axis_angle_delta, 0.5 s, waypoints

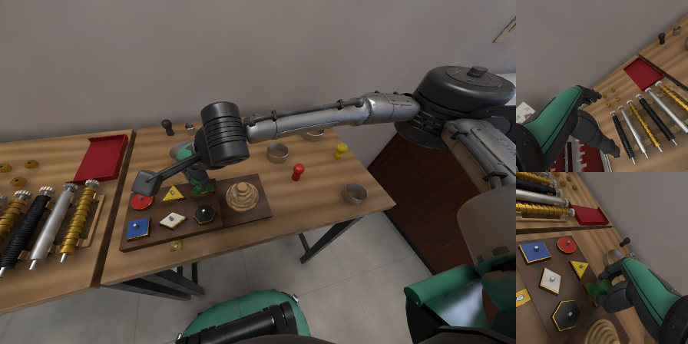R 430 29 59, 0 0 -100, 86 50 0, 11, tips 15 35 123, 24 60 124, 6 62 125, -10 43 56, -22 42 51. L 417 473 227, 0 0 -100, -100 0 0, 96, tips 15 12 123, 21 -106 124, 4 -106 125, -13 -107 122, -28 -104 102. Base. Camera 172 -22 395, 60 -21 -77, -26 -96 6

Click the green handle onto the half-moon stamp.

right position: -0.1 0.0 0.7; rotation: -0.48 0.75 0.46 0.1; gripper: 0.0; thumb: 0.2 2.2 -0.8; index: -0.2 -1.0 -0.4; middle: 0.0 -1.2 -0.5; ring: 0.0 0.0 0.0; little: 0.0 0.0 0.0
left position: 0.0 0.0 0.1; rotation: 0.24 -0.97 -0.08 0.1
base: 0.0 0.0 0.0
